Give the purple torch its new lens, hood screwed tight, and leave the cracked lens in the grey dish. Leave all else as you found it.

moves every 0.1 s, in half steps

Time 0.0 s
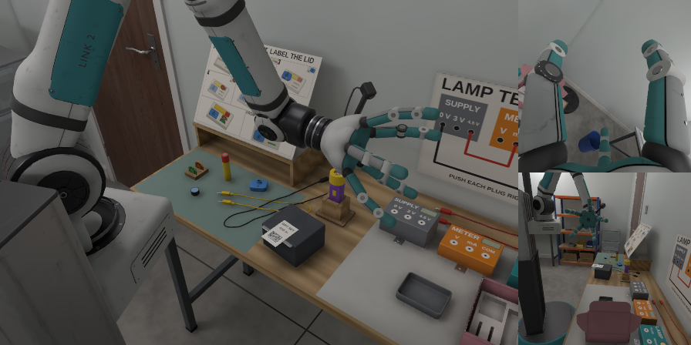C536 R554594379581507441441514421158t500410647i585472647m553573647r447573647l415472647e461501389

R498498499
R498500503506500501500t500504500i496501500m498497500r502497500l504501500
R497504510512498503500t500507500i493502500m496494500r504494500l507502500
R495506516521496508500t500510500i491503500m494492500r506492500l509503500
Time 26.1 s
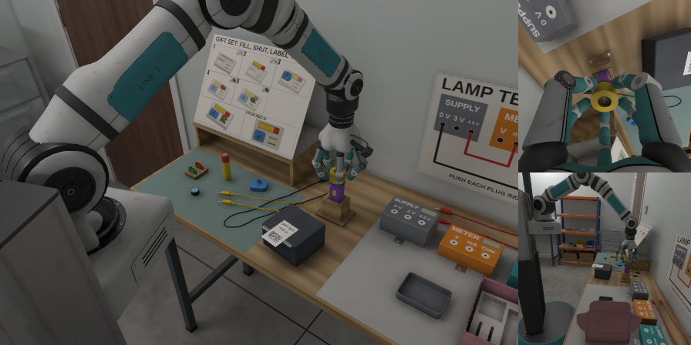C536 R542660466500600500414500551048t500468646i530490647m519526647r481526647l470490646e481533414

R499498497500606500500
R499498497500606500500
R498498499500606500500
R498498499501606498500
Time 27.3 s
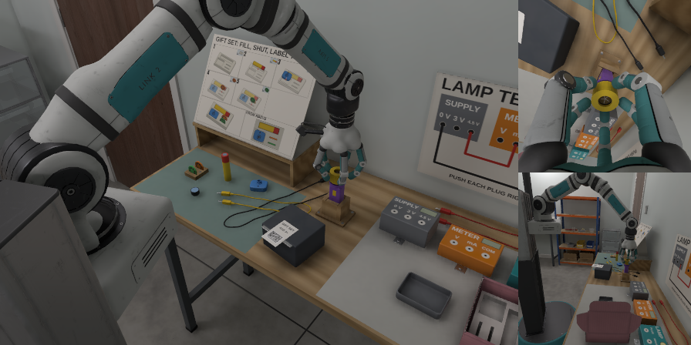C536 R542660466500600499597500526048t500468646i530490647m519526647r481526647l470490646e482533414

R498496499501606498500
R498498499500606500500
R498500499502606501500
R499498497501606498500
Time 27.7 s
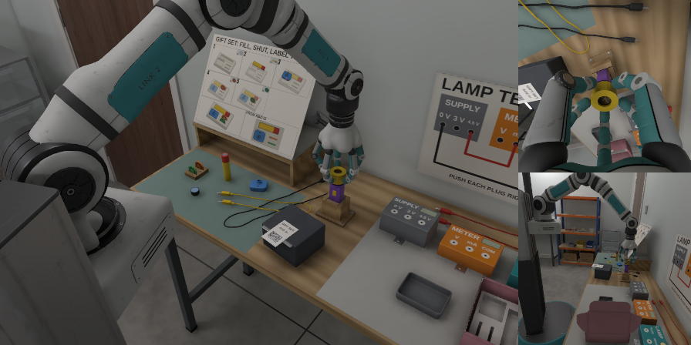C536 R542660466500600500587500451048t500468646i530490647m519526647r481526647l470490646e482533414

R498498496501608498500
R497498498500606500500
R498498499500606500500
R500498500500606500500
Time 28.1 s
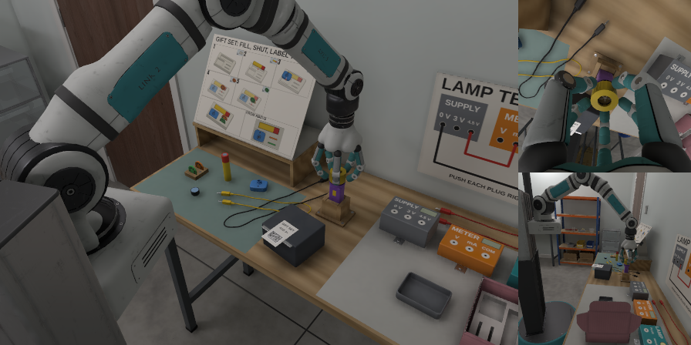C536 R542660466500600499527499404048t500468646i530490647m519526647r481526647l470490646e482533414

R498498499501606498500
R499498497501600498500t500503500i497501500m497497500r502497500l503501500
R498496499500592500500t500504500i495502500m497495500r503496500l504501500
R498498499500566500500t500504500m496495500r503496500l504501500
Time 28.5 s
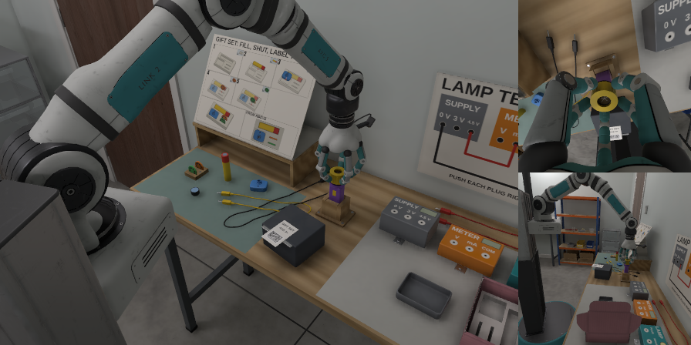C536 R542660466500600500463500407045t500469646i529490647m518525647r482525647l471491646e482533414

R498498499500532500500t500504500i495502500m497495500r503496500l504501500
Rt500504500i495502500m496495499r503495500l504501500
Rt500502499i496501498m497496498r502496498l504501499
Rt500507497i490503495m493490494r507490494l510503495
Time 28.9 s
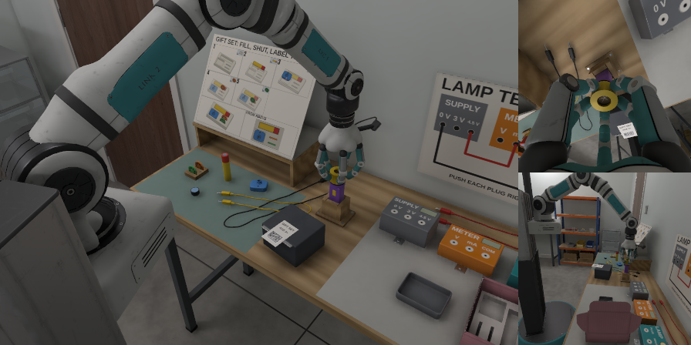C536 R542660466500600500443500418038t500472647i526492648m516521648r484522648l473492647e482533414

R498500499500484500500t500511494i483505491m489485490r511485490l517505491
R498498499500458500500t500513494i482506491m488485490l518506491
R498496496500432500500l517506491
R499496497500410500500m489485491l516506492
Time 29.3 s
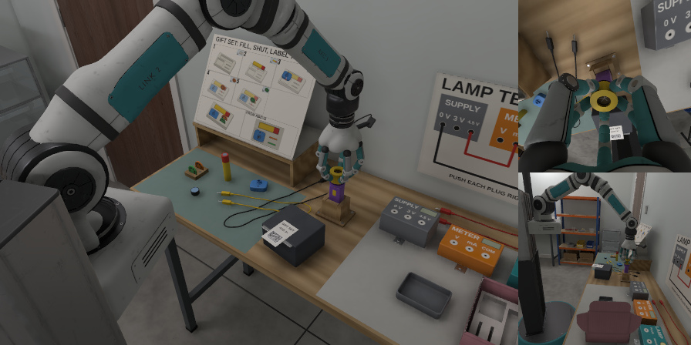C536 R542660466500600499461499408036t500473646i525492646m514520646r485520646l475491646e482533414

R498496499500398500500i483505491m490485491
R498498499500396500500
R498498499500394500500
R499496497500394500500
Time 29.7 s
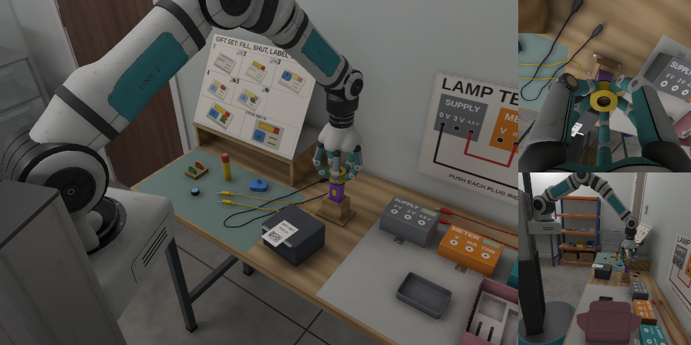C536 R542660466500600500532499405036t500473646i525492646m514520646r485520646l475491646e481533414

R498496496500394500500
R497498498500396500500
R498498499499396502500
R498498499499394502500
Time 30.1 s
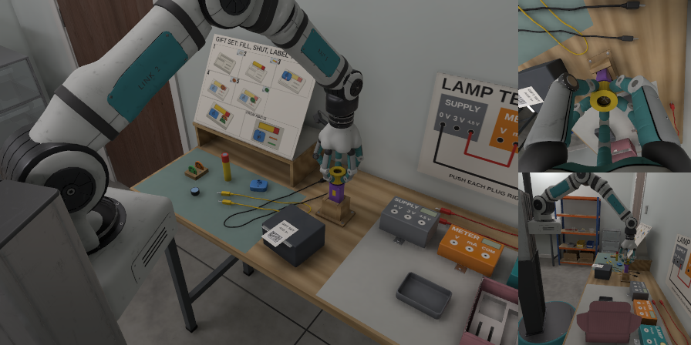C536 R542660466500600500593500464036t500473646i525492646m514520646r485520646l475491646e481533414

R499498497500394500500
R498496496500394500500i483504491
R499496497500394500500
R498496499500394500500
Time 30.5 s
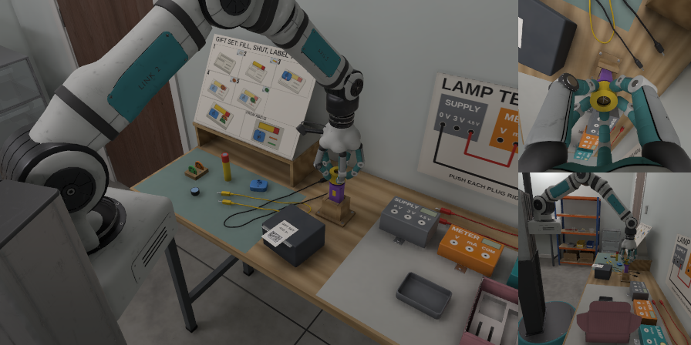C536 R542660466500600500592500540036t500473646i525492646m514520646r485520646l475492646e481532414

R498496499500396500500
R498496499500396500500
R498496499498394499500
R499498497498394499500
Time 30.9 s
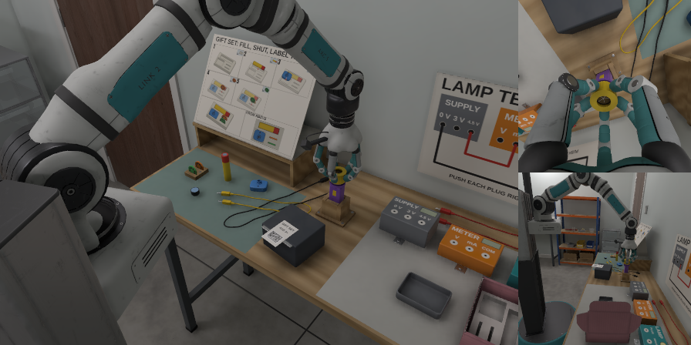C536 R542660466500600500538500593036t500473646i525492646m515520646r485520646l475492646e481532414

R498498499500394500500
R499496497500394500500
R499496497500396500500
R499496497500396500500
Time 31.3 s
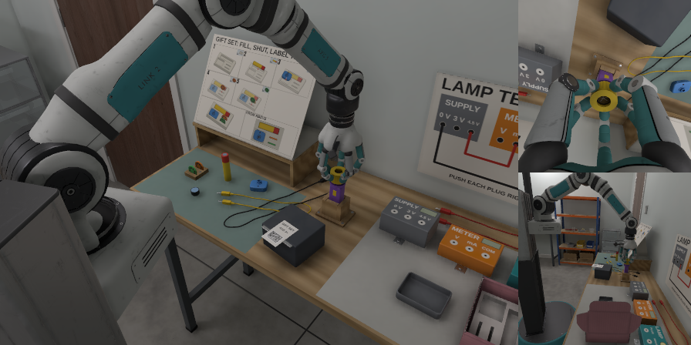C536 R542660466500600500462500593036t500473646i524492646m515520646r485520646l475492646e481532414

R498498499500394500500i483503492m491485491r511487492l517506491
R498498499500394500500
R498496499500394500500
R499496497500394500500
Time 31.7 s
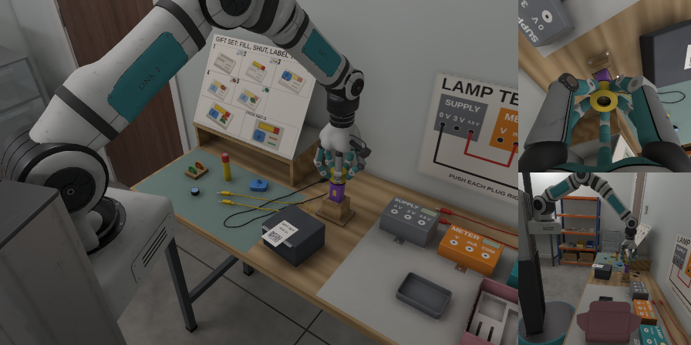C536 R542660466499600500408500540036t500473646i524491646m515519646r485521646l475492646e482533414

R499496497501396498500
R498496499501400498500
R498498499500412500500i483505491m489486491
R498498499500434500500
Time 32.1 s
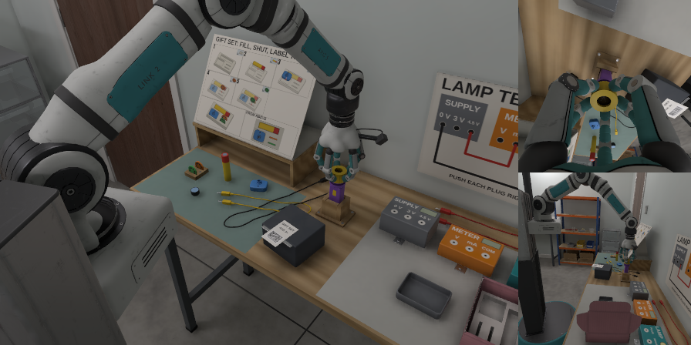C536 R542659466500600500405500469036t500473646i524491646m516519646r486521646l475493646e481532414

R498492499500464500500
R497482498r509486492l517504491
R498472496
R499462497
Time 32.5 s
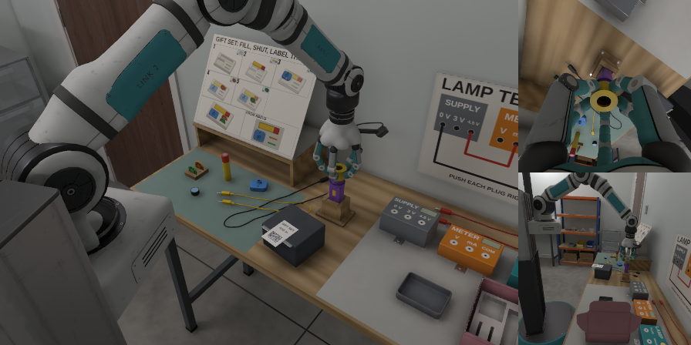C536 R541657466500600500411500455036t500473646i524491646m515519646r486521646l475492646e481531413

R500452500
R498450499
R498458499
R497472498
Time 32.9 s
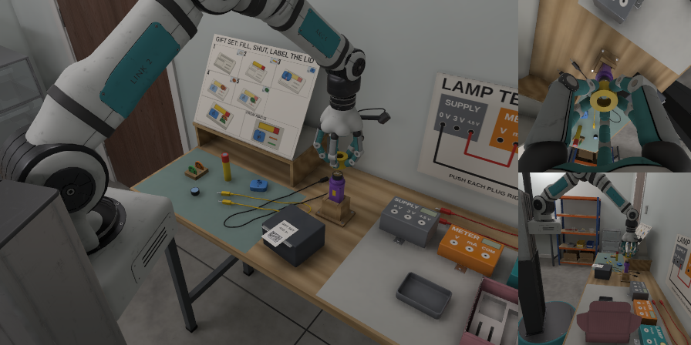C536 R542648466500600500411500455036t500473646i524491646m515519646r485521646l475492646e478526411

R498486499
Ri483505491m489487492r509486492l517504492
hold
hold
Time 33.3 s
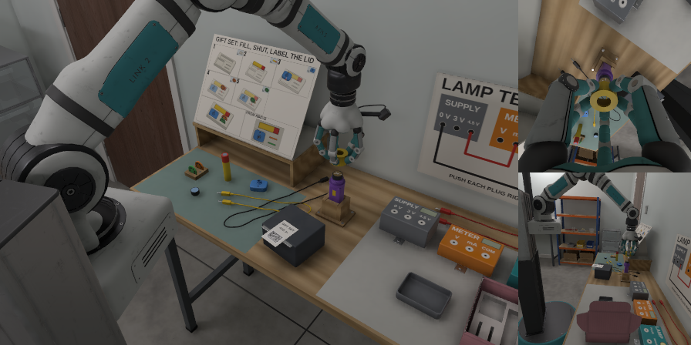C536 R542646466500600500411500455036t500473646i525492646m515520646r485520646l475492646e478525411

R504494486504502493500
R509492473510506487500
R517488456515508483500
R522490443518510478500
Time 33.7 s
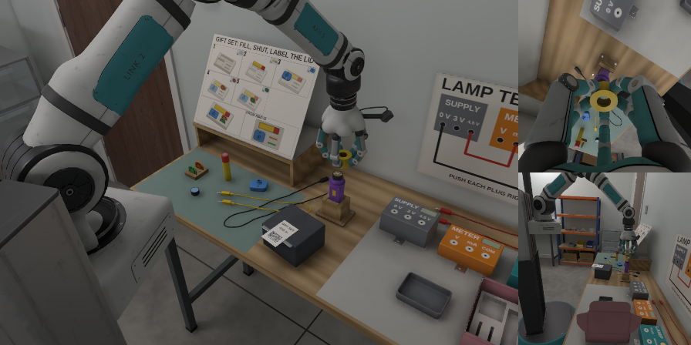C536 R544645461508600506410509458036t500473646i525492646m515520646r485520646l475491646e476520407

R530496430519514476500
R533506420515516479500
R534524415506516490500
R533540417498516503500
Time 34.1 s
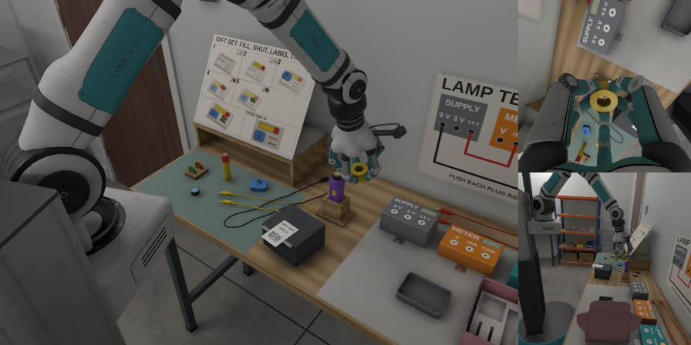C536 R551646445522597514408525470036t500473646i525492646m515520646r485520646l475491646e476514398

R530554430491516515500
R524564440486514524500
R519576448485510526500
R515584455487508522500
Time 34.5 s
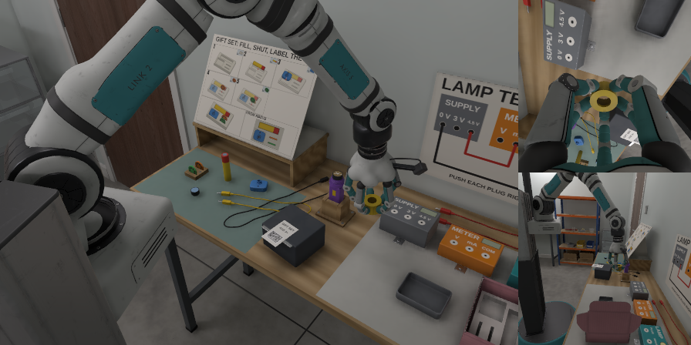C536 R557660432508600504403509478036t500473646i525492646m515520646r485520646l475491646e488525397

R508590470491506515500
R503592483495504509500
R500582493
R499568497
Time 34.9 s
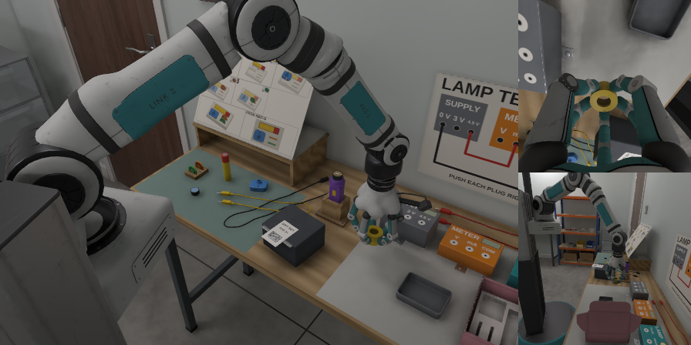C536 R558680427499600499402499481035t500473646i525492646m515520646r485520646l475491646e497541399

R498548499
R498534499
R498528499
R498524499t500510495i487503494m493489494r508490495l513504494
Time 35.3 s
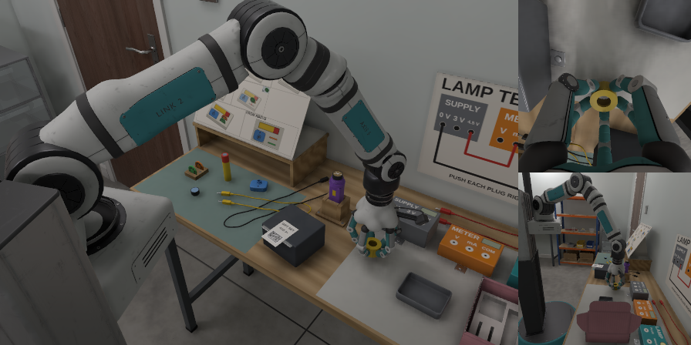C536 R558689427500600499402500481035t500473646i525492646m515520646r485520646l475491646e499548400

R497514498t500503498i495501498m497496498r503497498l504501498
Rt500499500i501500500m500501500r499500500l499500500
Rr499500500
Rt500499500m500501500r499500500
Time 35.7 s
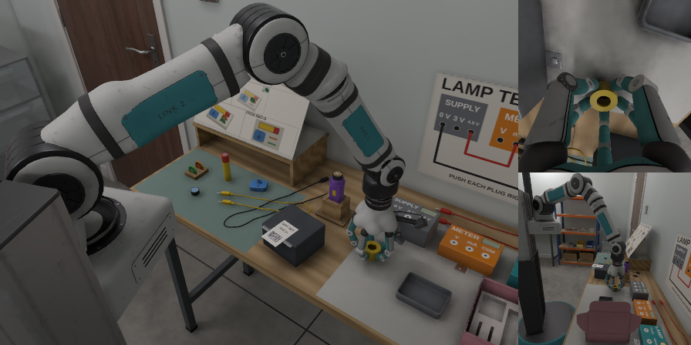C536 R558691427500600500402500481039t500471646i526491646m515521647r484521647l473491646e500549400

Ri501500500r500501500l499500500
Rt500497500i502499500m502502500r499502500l498499500
Rt500497500i504498500m502503500r498503500l497499500
Ri503499500
Ri503499500m503504500r498503500
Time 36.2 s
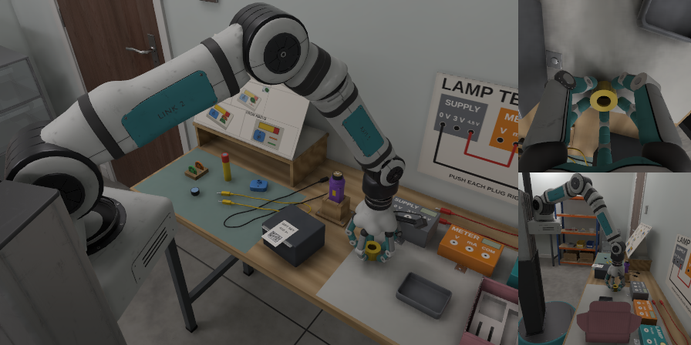C536 R558691427500600500402500481046t500467646i530490647m517524647r482524647l470490646e500549400

Rl499500500
Rr499502500l499500500
hold
hold
R498476499i499500500m499499500r501499500
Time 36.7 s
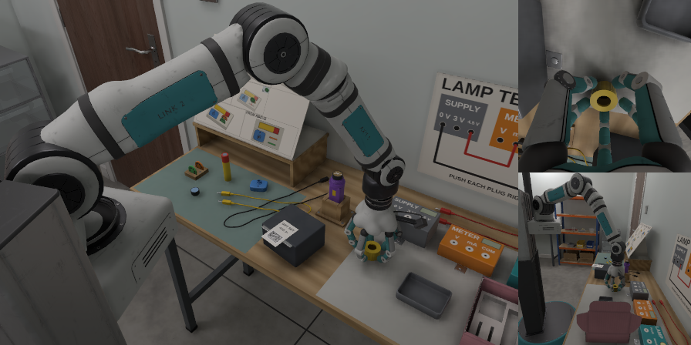C536 R558691427500600500402500481050t500467646i531490647m519527647r481526647l469490646e500549400

R497452501t500503499i494502498m496494498r504495498l505502498
R497426501t500501500i499501500m499498500r501499500l501500500
R497410501t500502500i497501499m498497499r502497499l503501499
R498400503501498498500t500506498i492503497m495493497r505493497l508503497
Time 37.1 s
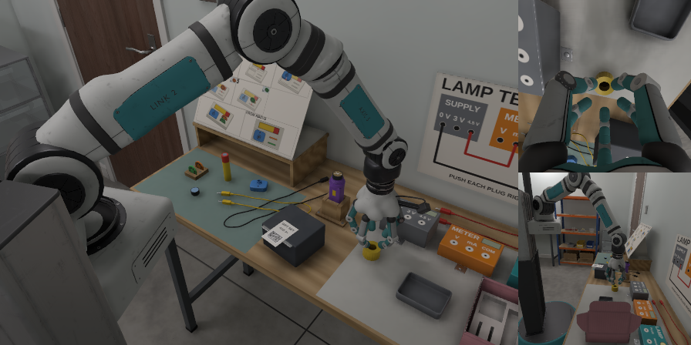C536 R558677428501600500402500481044t500469646i528491646m517524646r483524646l471491646e496539398

R494400510503498495500t500499500i500500501m500501500r500500501l499500500
R487402522507496488500t500499501i503499501m502503501r498503501l498499501
R481408535509492480500l495498503
R477422547514490473500i503499501
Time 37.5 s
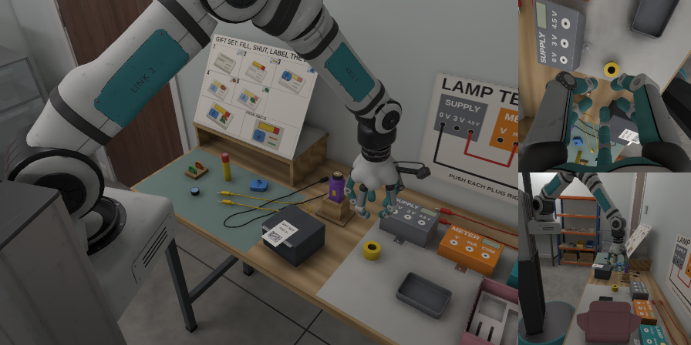C536 R556657432510599504403510478044t500469646i528491646m517524646r483524646l472491646e486523396

R474434556515488474500
R469448568511486481500
R466460577504484493500
R463478583496482507500
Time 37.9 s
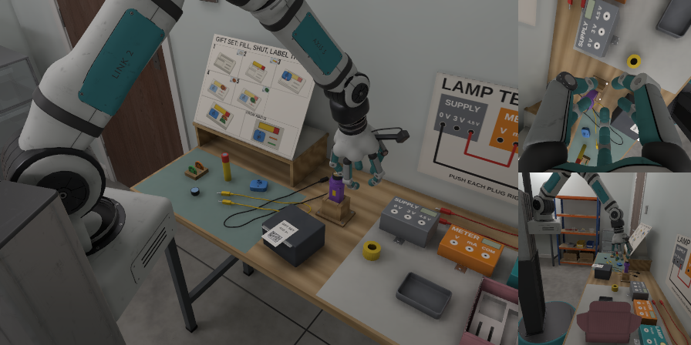C536 R550646447522597513408525469046t500469647i529491647m518525646r482525646l470490647e475514398

R464492581489482519500
R467504571484486523500
R474508556482488522500
R481508540487492518500
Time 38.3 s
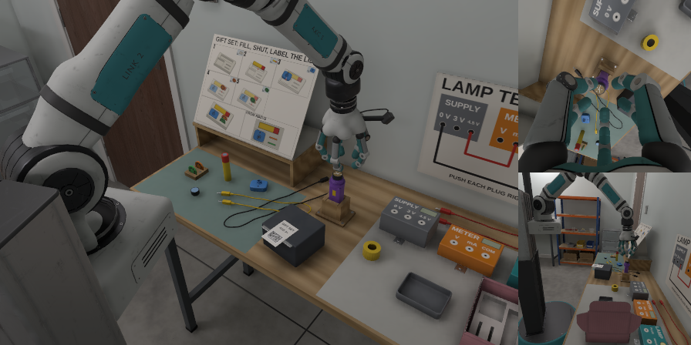C536 R543646462507600504410508458046t500469647i529491647m518525646r482525646l470490647e477521408

R487506525490494513500
R491504511
R496500502498500503500
hold
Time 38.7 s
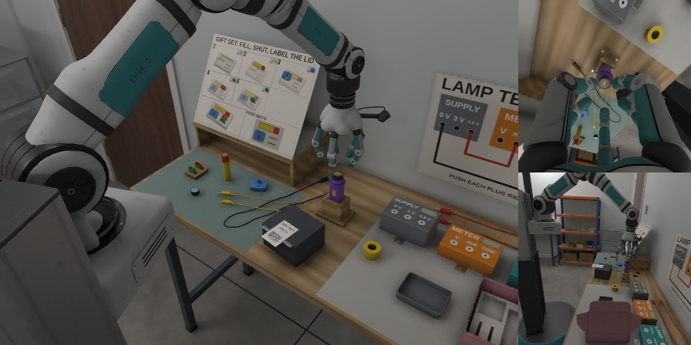C536 R542647466500600499411500455046t500469647i529491647m518525646r482525646l470490647e478526411

hold
R498518499
R498536499t500502500i498501500m499499500r501499500l503501500
R498544499t500505500i495501500m497496500r503496500l505502500
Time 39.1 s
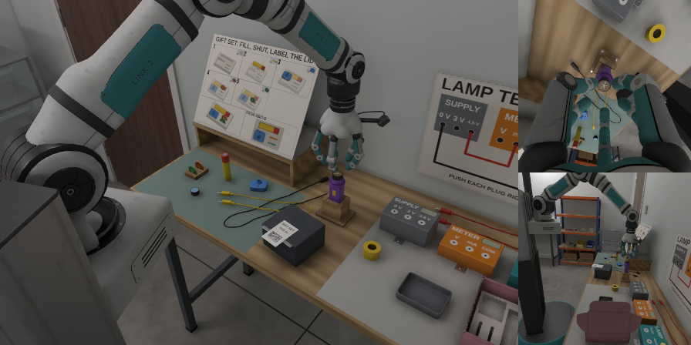C536 R541650466500600499411499455046t500469647i529491647m518525646r482525646l470490647e479528412

R498542499
R498536496t500502499i497501499m499498499r501498499l503501498
R498528496t500505498i492503497m496494497r504494497l508503496
R498514499t500500501i500501500m500499500r501499500l501500500
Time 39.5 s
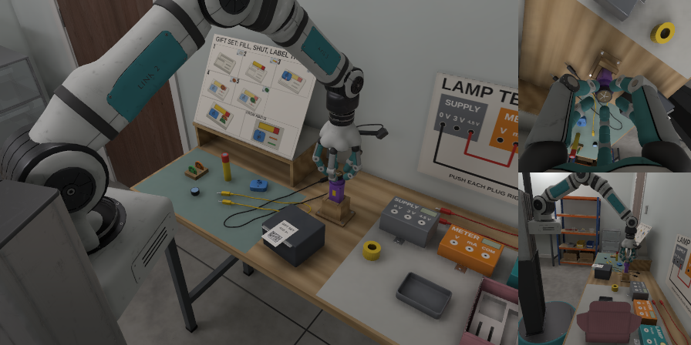C536 R541659466500600499411500455036t500474646i524492646m515521645r485521645l476492645e481532414

R498504499t500500501i501500501m500500501r500500501l499500501
Rt500498501l497499502
Rt500502500i500500501l500500501
Rt500505500i495501500m498497500r502497500l504501500
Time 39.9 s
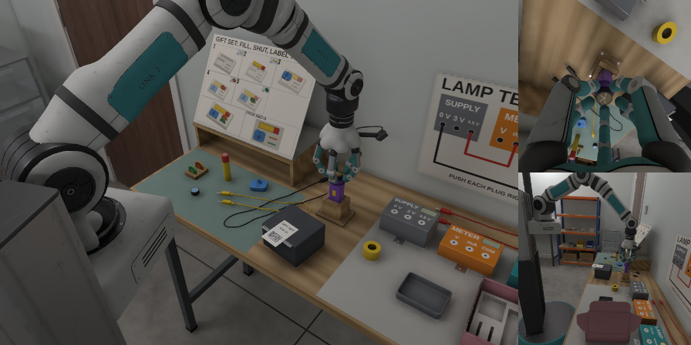C536 R541660466500600500411500455035t500475647i524492647m515521646r485521646l476492647e481533414

hold
Rt500505500i494502500m497496500r503496500l505502500
Rt500505500i495502500m497496500r503496500l504502500
Rt500505500i495502500l504502500
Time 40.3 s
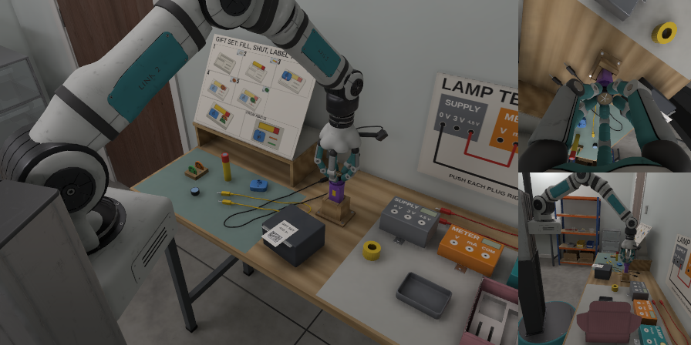C536 R541660466500600500411500455026t500481647i519494647m513517647r487517647l480494647e481533414

Rt500500499i499500500m497496500r500501500l501500500
Rt500503498i494501497m497497498r503496498l505501498
Rt500507496i490503494m495493495r506492495l510503495
Rt500510495i487505492m493490493r508489493l514504492
hold
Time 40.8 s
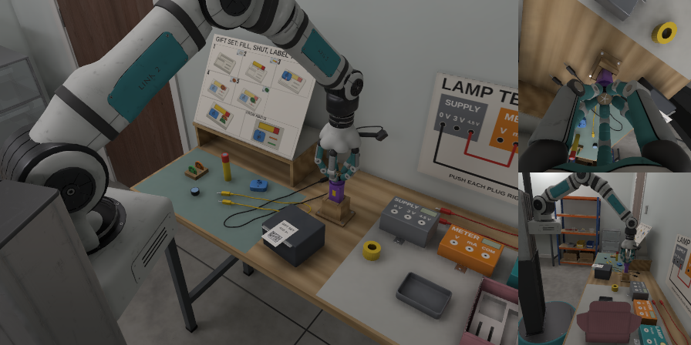C536 R541660466500600500411500455022t500482646i517494647m511516646r488517646l481494647e481533414

Ri488504494
Rt500508496
Rr506490494
hold
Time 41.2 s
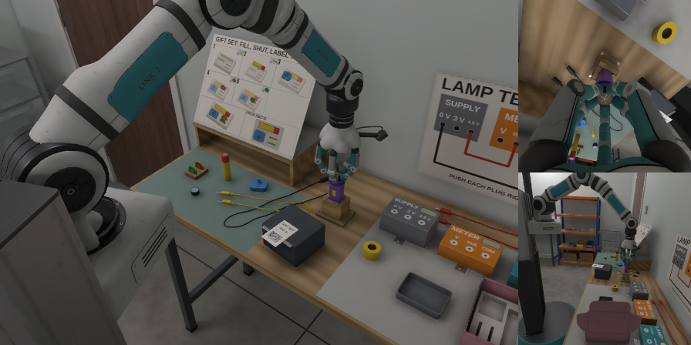C536 R541660466500600500411500455022t500482646i517494647m512515646r489516646l482494646e481533414

R498496499
R498482499501502498500
R499466497501506498500
R503448490505510496500
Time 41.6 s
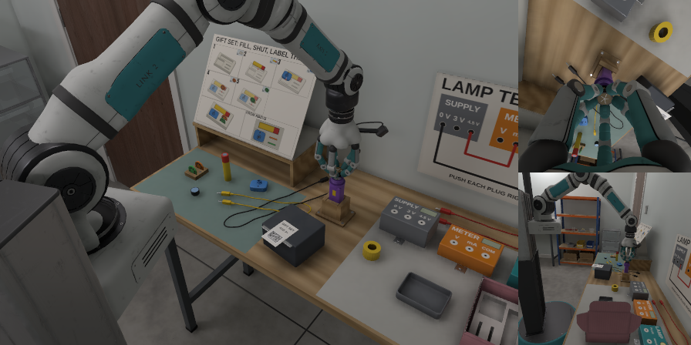C536 R542655466501600500409501458022t500482646i517494647m512515646r489516646l482494646e480530413

R510440483510514492500
R516444472515518483500
R523456465519520479500
R526464460521520476500
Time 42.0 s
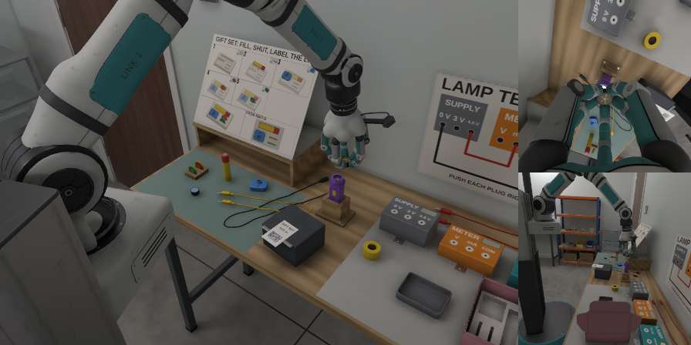C536 R546645460514598511406517471022t500482646i517494647m512515646r489516646l482494646e476519406

R528470456521520476500
R529474455521520476500
R532476449521522476500
R536476440520524477500
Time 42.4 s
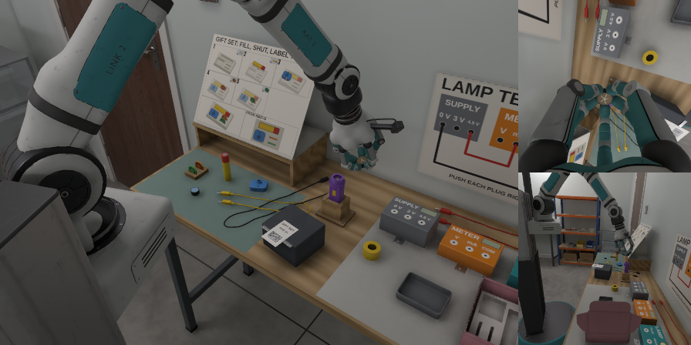C536 R554639450534591522408537490022t500482646i517494647m512515646r489516646l482494646e472511397

R538480432518528481500m493491494r505489494
R544484422517532487500
R547490412514534492500
R550496404510536499500
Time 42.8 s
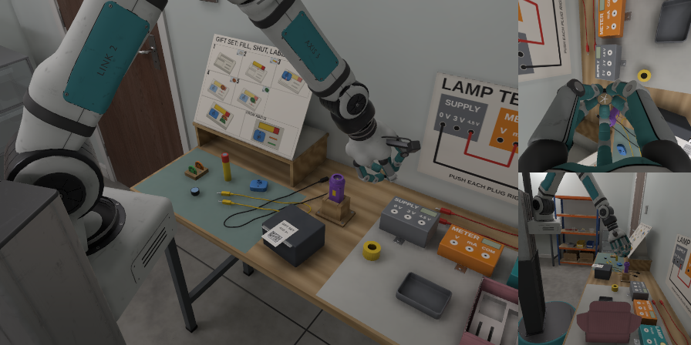C536 R564637433547585523412544517022t500482646i517494647m511516646r488516646l482494646e472508389

R549502401508536507500
R546510406504536514500
R542516413500534519500
R534522423497530524500
